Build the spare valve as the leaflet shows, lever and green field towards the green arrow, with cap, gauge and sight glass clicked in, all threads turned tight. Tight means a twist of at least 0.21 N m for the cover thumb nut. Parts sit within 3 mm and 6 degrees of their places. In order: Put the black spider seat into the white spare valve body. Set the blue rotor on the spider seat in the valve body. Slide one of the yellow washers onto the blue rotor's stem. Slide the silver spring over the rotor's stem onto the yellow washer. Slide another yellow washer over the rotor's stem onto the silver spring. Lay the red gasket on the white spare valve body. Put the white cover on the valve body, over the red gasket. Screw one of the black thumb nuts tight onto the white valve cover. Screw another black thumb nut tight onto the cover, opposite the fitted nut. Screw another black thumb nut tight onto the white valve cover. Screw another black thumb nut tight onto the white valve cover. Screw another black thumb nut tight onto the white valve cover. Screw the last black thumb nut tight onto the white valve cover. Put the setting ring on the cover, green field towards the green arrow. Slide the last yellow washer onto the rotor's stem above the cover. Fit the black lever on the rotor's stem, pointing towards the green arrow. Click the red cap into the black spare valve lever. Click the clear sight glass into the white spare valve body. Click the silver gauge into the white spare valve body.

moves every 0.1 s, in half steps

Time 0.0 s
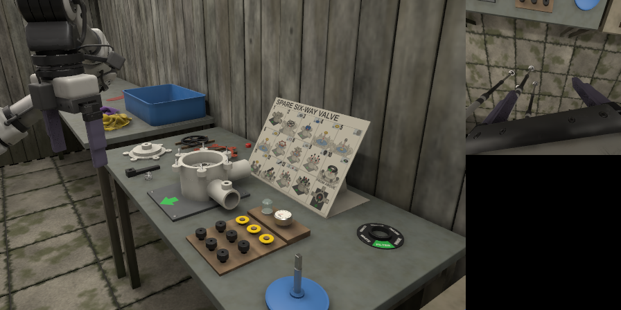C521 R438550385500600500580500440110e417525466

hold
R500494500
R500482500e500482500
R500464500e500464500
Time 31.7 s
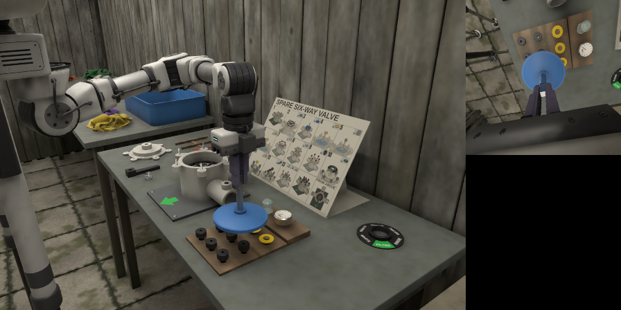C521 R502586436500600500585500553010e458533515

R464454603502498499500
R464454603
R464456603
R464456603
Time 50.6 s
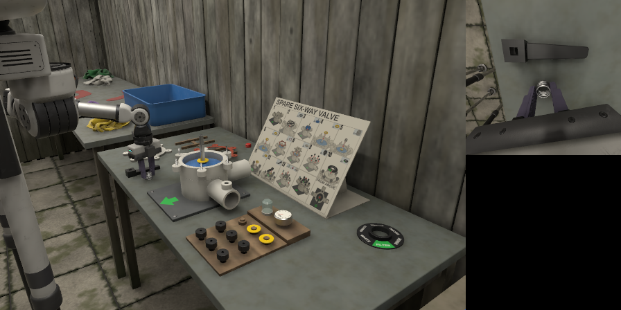C521 R418634550500600500568500573027e334556522

R509466495
R521432487
R541412475e520466519
R557410466
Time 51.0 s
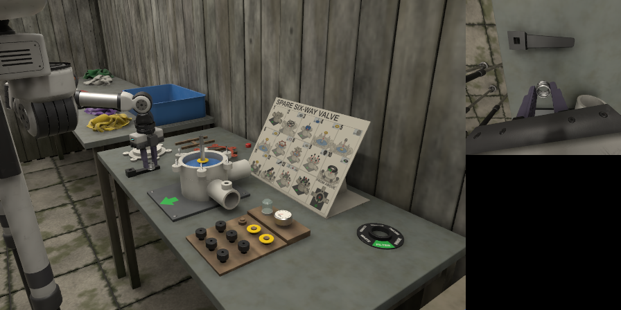C521 R424620546500600500568500574027e336551524

R566408463
R566408463
R566408461
R566408461
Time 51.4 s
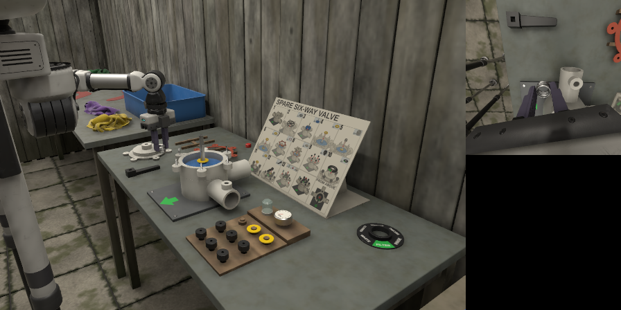C521 R437601539500600500568500574027e346542531

R570412460
R575416457
R580426455
R586434451
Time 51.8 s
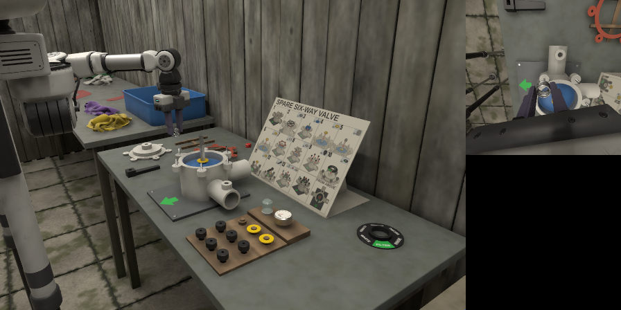C521 R453585530500600500568500574027e361532537

R589440450
R589450448
R580482455
R564514464
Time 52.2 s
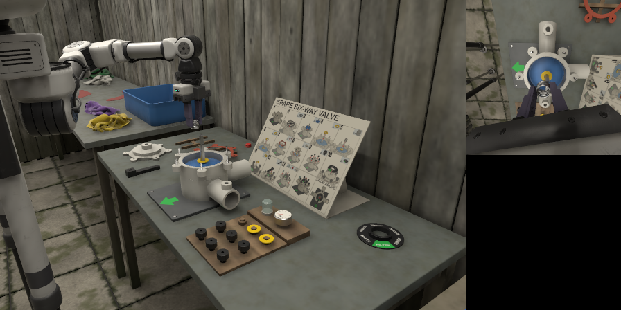C521 R470578520500600500568500574027e380525540

R537522478
hold
hold
R498500501
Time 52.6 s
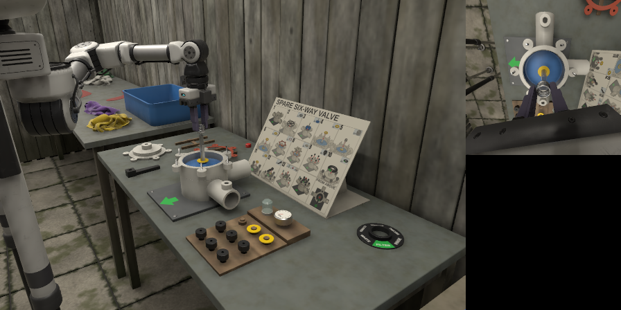C521 R473580518500600500568500574027e386525541

hold
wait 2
R501502504
R502506506
R501514504
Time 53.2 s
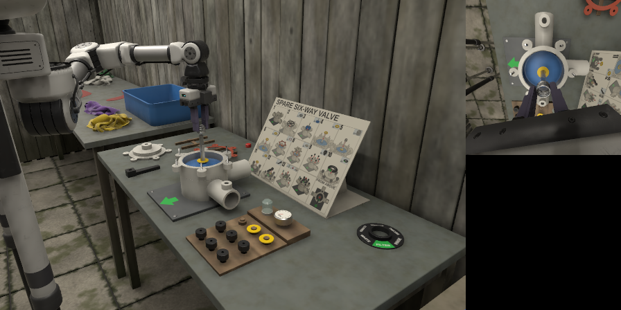C521 R473580519500600500568500574027e386526541

R501520502
R500526500
R500534500
R500550500
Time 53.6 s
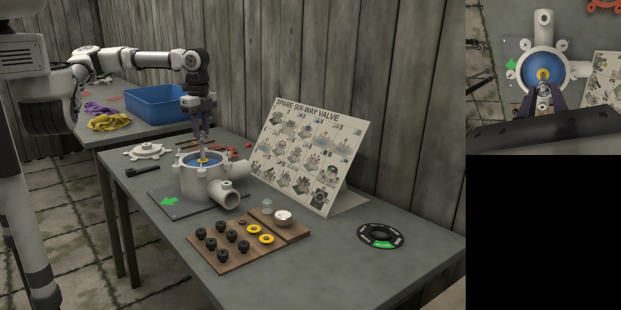C521 R473587519500600500568500574027e386528542

R499566502
R500572500
R500566500e504538505
R500550500
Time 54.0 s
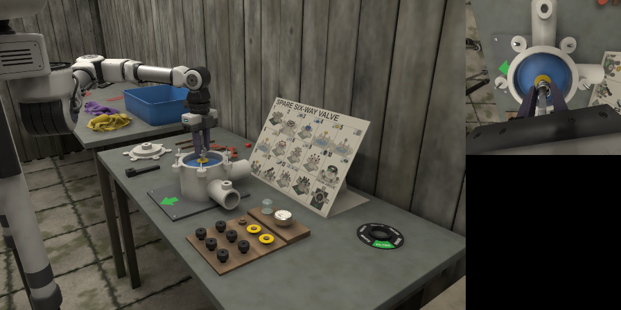C521 R473601519500600500568500573027e386535543

R498534501
R498516501
R500504500
hold
hold
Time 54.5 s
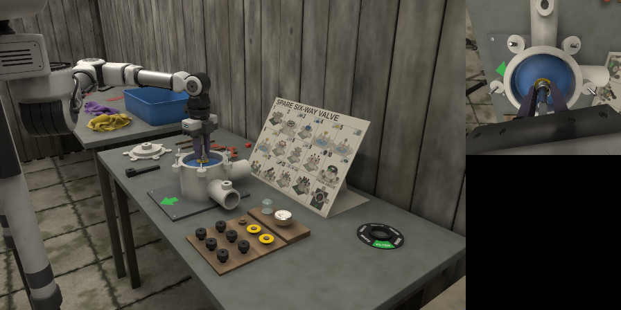C521 R473604519500600500568500574027e386538543

R500500500501500502513
hold
hold
hold
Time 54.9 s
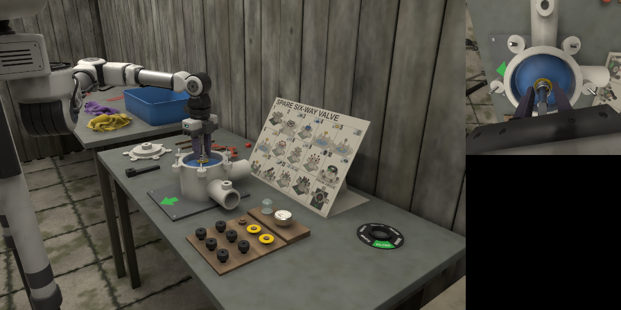C521 R473604519499600500568500574035e387537543

hold
hold
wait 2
R500470500
R500440500
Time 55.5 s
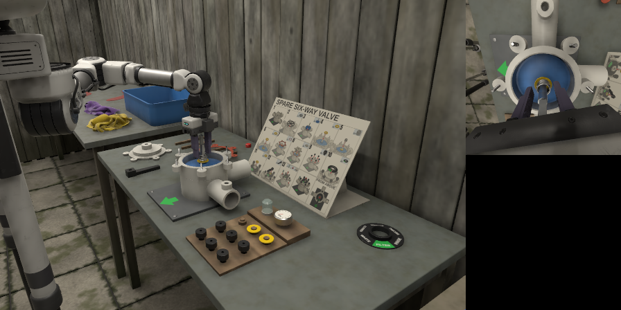C521 R473602519499600500568500573040e387536543

R500420500
R500422500
R500422500
R503428495500500500512
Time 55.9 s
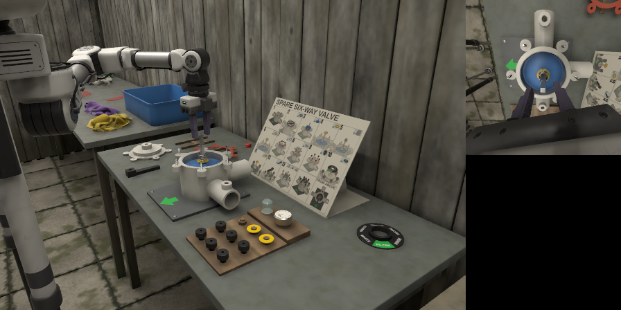C521 R473584519500600500568500574040e386528542

R516448470
R535474442
R549508419
R555532410
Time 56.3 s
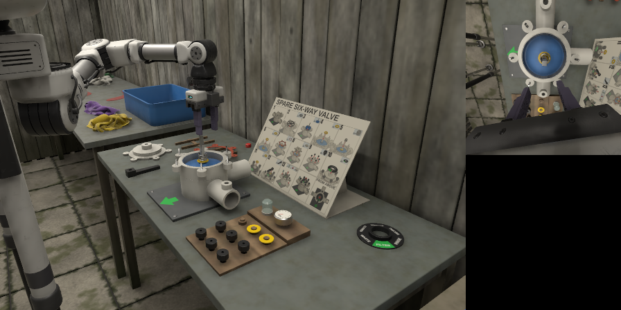C521 R480581507499600500568500574052e395524541

R555546406
R555548406
R554554409499500498500
R553558411e595530482
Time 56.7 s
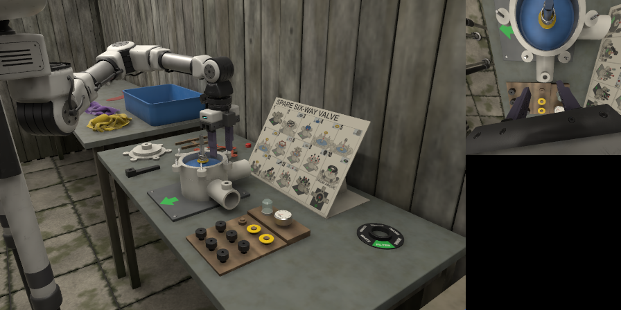C521 R490590490499600501568500574052e415526539

R553562411
R551564412
R550568416
R549572419
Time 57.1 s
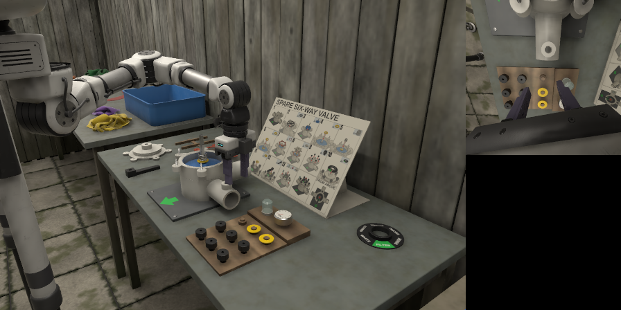C521 R502605470500600501568500574052e435532532

R549574420
R546576424
R535576442
R522572462
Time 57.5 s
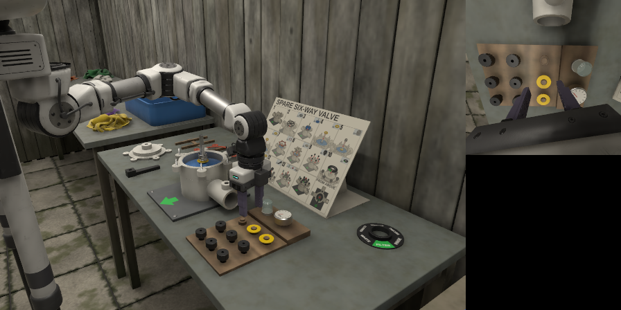C521 R510620456499600501568500573052e451541523

R510546484
R503518495
hold
hold
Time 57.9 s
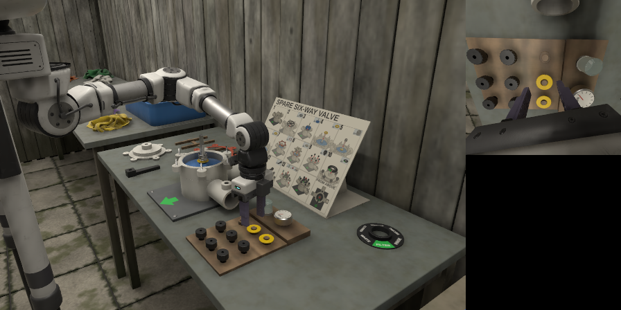C521 R511625455500600500568500573052e453544521

hold
hold
hold
R503524503
R503546503498500499500
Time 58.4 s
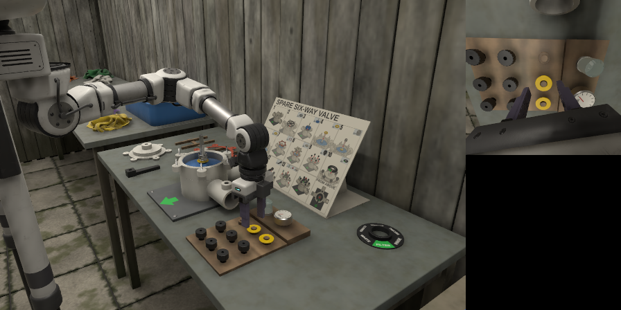C521 R511627456500600501568500573052e453545521

R503546503
R501524502
hold
R500502500
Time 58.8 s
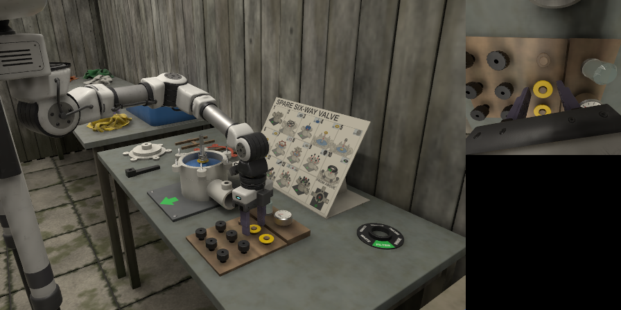C521 R511632456501600499568500573052e453549521

R502500499500500500474
hold
hold
hold
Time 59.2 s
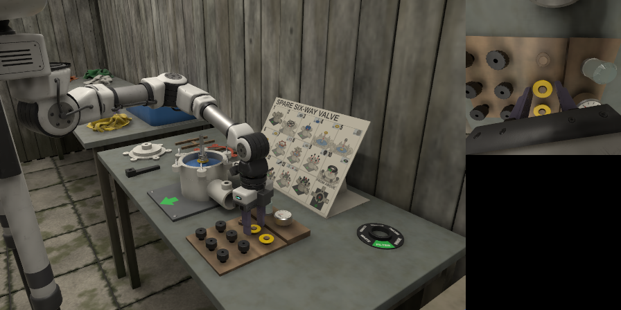C521 R511632456501600499568500573038e453549521

hold
hold
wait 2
R499472502
R494442508
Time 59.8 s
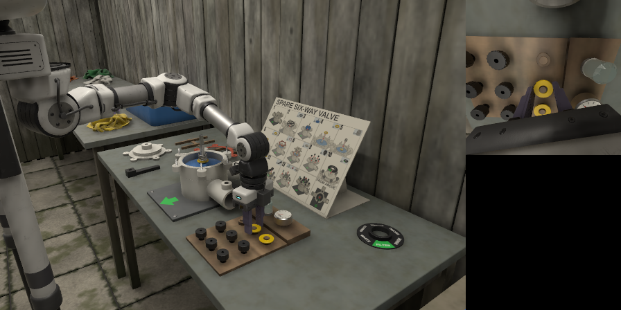C521 R511632456500600499568500573036e453548521

R485420525
R471418544
R462420562501500502500
R456424570e426458545
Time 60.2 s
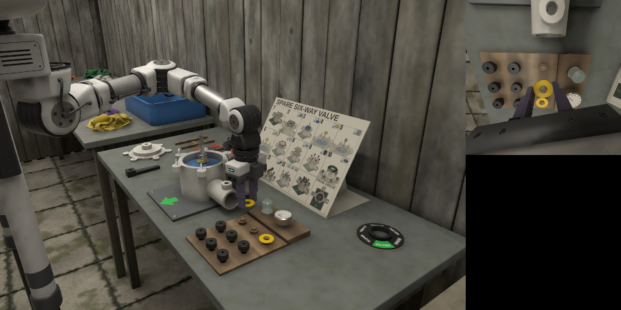C521 R506614464501600499568500573036e444538527

R455426574e421464543
R454428576
R453432579
R451436580
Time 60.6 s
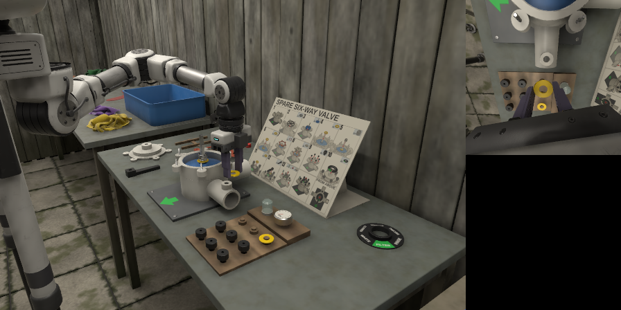C521 R497599479501600500568500573036e427530536

R449438582
R449440582
R450440584
R450440584
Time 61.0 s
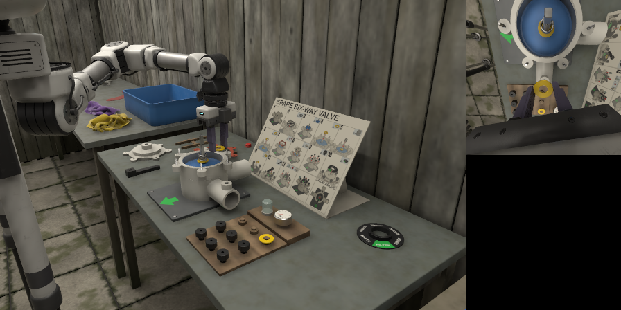C521 R488588494501600499568500573036e407525540

R450440584502500501500
R448446585
R447460589
R447480589
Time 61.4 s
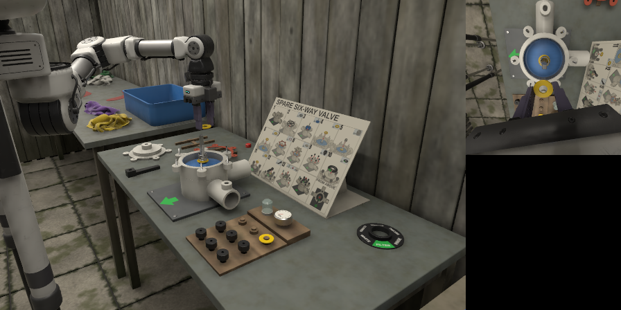C521 R477576511500600500568500573036e390522540

R459516571
R474542545
R489544520
R497524505
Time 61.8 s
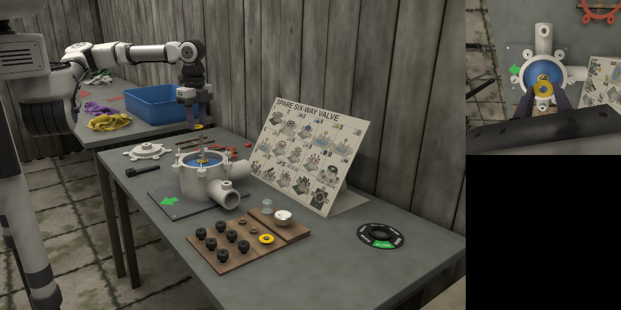C521 R470581524500600500568500573036e381526541

R499510498
hold
hold
hold
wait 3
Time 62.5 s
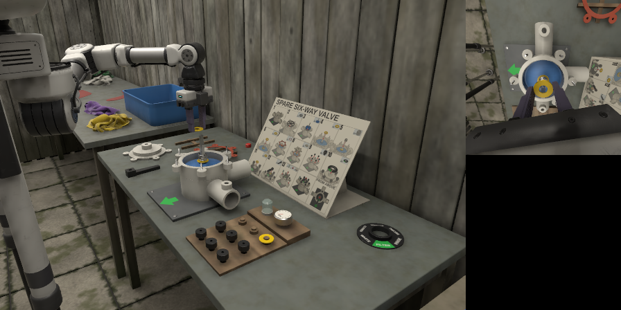C521 R470582524500600501568500573036e381527541

R510502484
R520504469
R520504469
R513504481
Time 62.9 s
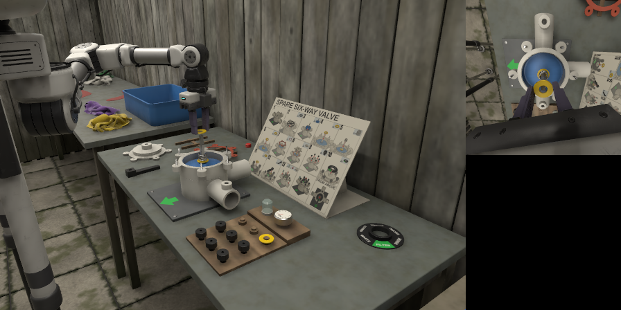C521 R472583519500600501568500573036e385526541

R504504493498500499500
R501508498498498499500
R500514500500484500500
R500520500500470500500
